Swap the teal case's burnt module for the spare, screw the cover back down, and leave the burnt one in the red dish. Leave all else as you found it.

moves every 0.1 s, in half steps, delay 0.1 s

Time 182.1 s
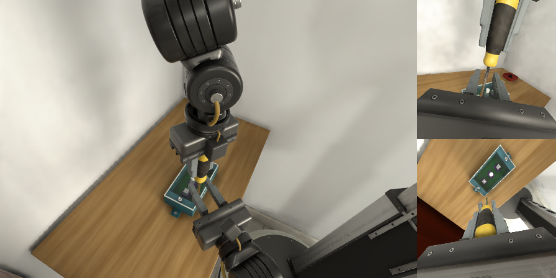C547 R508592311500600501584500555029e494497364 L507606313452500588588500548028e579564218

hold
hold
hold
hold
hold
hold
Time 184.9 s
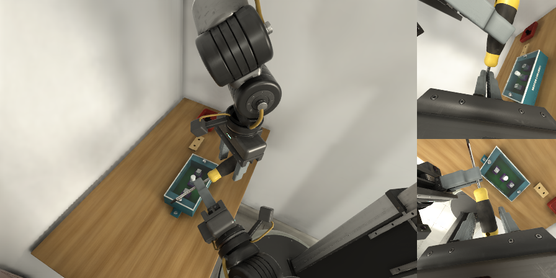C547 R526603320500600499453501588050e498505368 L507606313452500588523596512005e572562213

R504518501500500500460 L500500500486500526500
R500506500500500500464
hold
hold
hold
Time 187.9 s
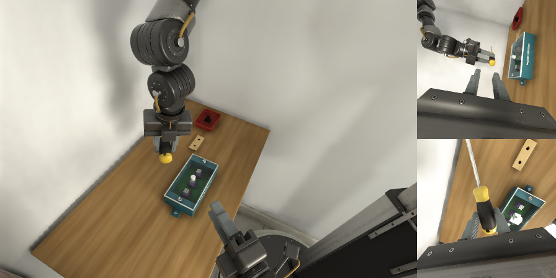C547 R482618344487599504599512511033e509511388 L515606298452500588500600500028e577562197

R440558531488598514500e518546483
R457566522490578512500
R473568512493556509500
R488562504497530506500
R496554499498512502500
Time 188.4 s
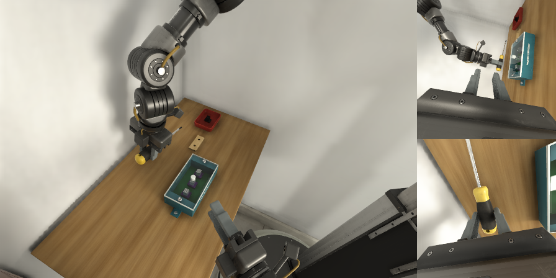C547 R469634351482598507579519442033e513523382 L515606298452500588500600500028e577562197

R499540496
R502526498
R502514500
R502508498
hold
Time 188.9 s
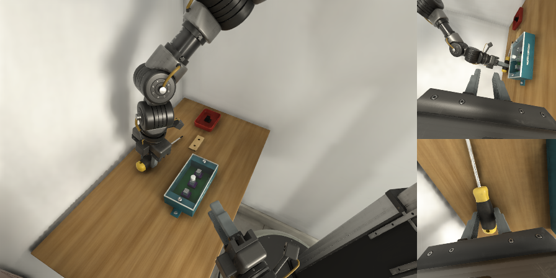C547 R469643351481598506578519440033e515529376 L515606298452500588500600500028e577562197

hold
hold
R500502500498500500514 L500500500500500500513
R500502500498500500513
hold
hold
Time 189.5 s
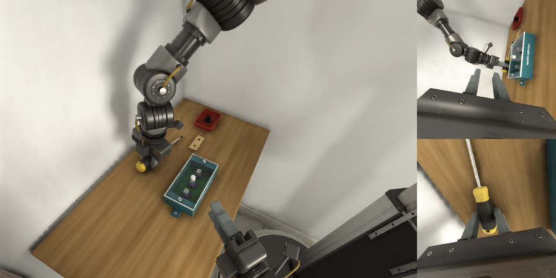C547 R469643351481598507578519440037e515529376 L515606298452500588500600500032e577562197

hold
hold
R502496500 L500500500500500500513
R504490497
R504478497 L500498500500500500513
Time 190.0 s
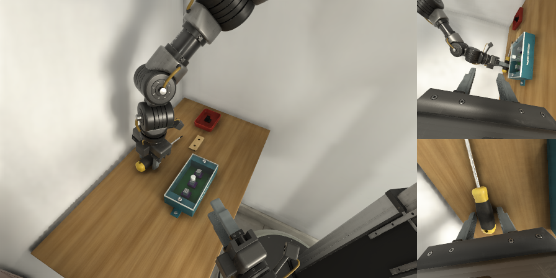C547 R469643351481598506578519440046e515530376 L515606298452500588500600500053e577562197

R506468497
R510458497 L500500500500500500513
R517450494e495470533
R527442488500500500511e495468537
R542438480e499472536
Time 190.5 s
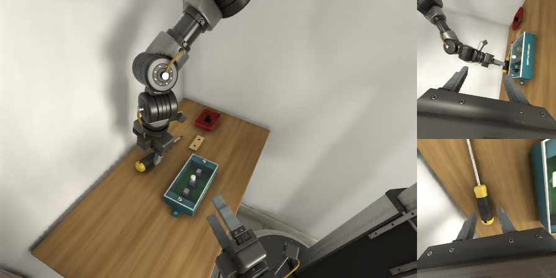C547 R472633350481598506578519440046e514524383 L515606298452500588500600500079e577562197

R551440477500500500523e502476532
R555444474
R547452477500500500518 L502500500
R534468483
R521482489
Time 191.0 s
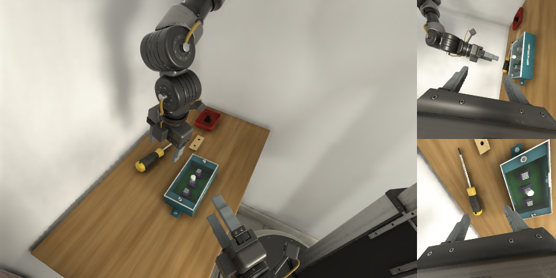C547 R484618344480598506578519440080e515518391 L515606298452500588500600500079e577562197

hold
hold
hold
hold
hold
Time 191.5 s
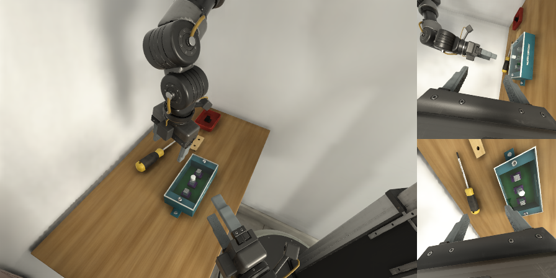C547 R487615343481598506578519440080e515518392 L515606298452500588500600500079e577562197

hold
hold
hold
hold
hold
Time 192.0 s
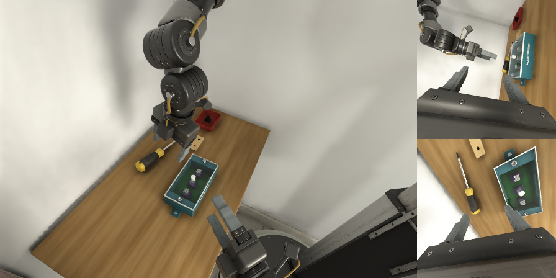C547 R487616343481598506578519440080e515518392 L515606298452500588500600500079e577562197

done
